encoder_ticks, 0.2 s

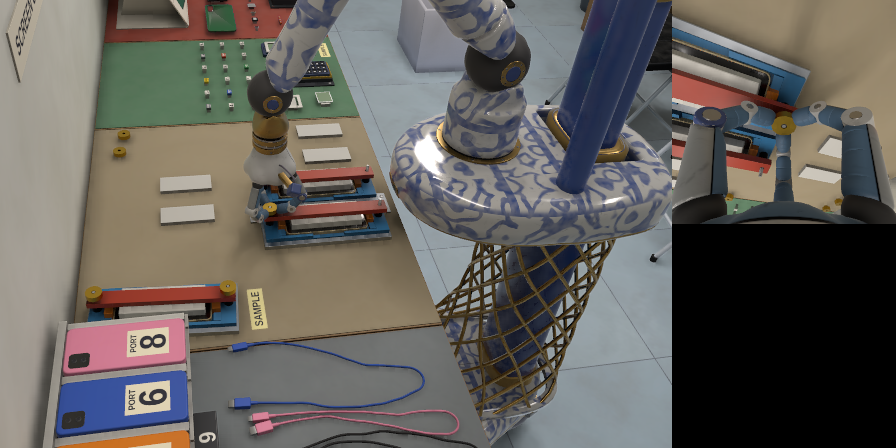R joints -10 36 -5 117 7 27 10, 462 43 46, 0 0 -100, 99 -17 0, 20, tips 0 -19 132, 16 9 132, -15 8 132. Torso joints 580. Base. Camera 584 1027 892, -19 -73 -66, -98 19 7
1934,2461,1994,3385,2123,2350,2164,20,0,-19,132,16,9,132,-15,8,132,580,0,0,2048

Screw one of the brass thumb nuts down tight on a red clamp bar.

1867,2465,1915,3385,2225,2358,2400,5,0,-12,128,6,4,125,-5,3,125,580,0,0,2048
